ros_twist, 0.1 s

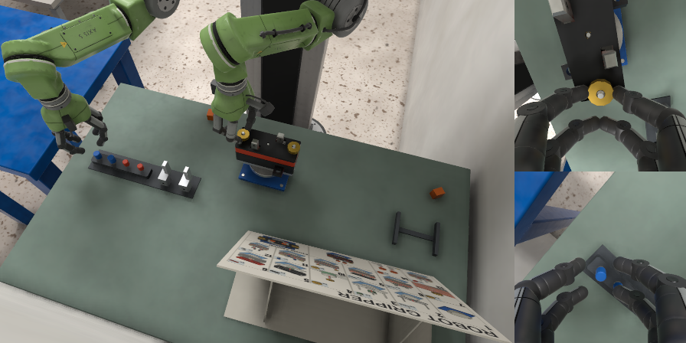R 498 -337 880, 0 0 -100, -72 70 0, 29, tips 19 -23 146, 18 22 146, -18 22 147, -18 -23 147. L 392 11 928, 0 0 -100, 97 -23 0, 23, tips 19 19 146, 18 -19 146, -18 -6 142, -18 6 142. Base. Camera 834 206 1603, -46 -15 -88, -30 95 -1

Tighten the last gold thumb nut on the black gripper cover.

right_twist: {linear: {x: 0.000, y: 0.000, z: 0.000}, angular: {x: 0.00, y: 0.00, z: 0.00}}
right_gripper: {position: 0.029}
right_thumb: {thumb_x: 0.000, thumb_y: 0.000, thumb_z: 0.000}
right_index: {index_x: 0.000, index_y: 0.000, index_z: 0.000}
right_middle: {middle_x: 0.000, middle_y: 0.000, middle_z: 0.000}
right_ring: {ring_x: 0.000, ring_y: 0.000, ring_z: 0.000}
left_twist: {linear: {x: 0.010, y: -0.006, z: -0.004}, angular: {x: 0.00, y: 0.00, z: 0.59}}
left_gripper: {position: 0.008}
left_thumb: {thumb_x: 0.000, thumb_y: 0.000, thumb_z: 0.000}
left_index: {index_x: 0.000, index_y: 0.000, index_z: 0.000}
left_middle: {middle_x: 0.000, middle_y: 0.000, middle_z: 0.000}
left_ring: {ring_x: 0.000, ring_y: 0.000, ring_z: 0.000}
cmd_vel: {linear: {x: 0.000, y: 0.000}, angular: {z: 0.00}}
